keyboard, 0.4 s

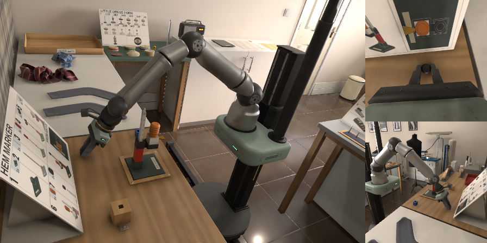R -274 652 768, -50 83 -23, -43 -1 90, 25. Camera 1471, 8 51 85, 99 -16 0

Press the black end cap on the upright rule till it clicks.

> d1 r10 x10
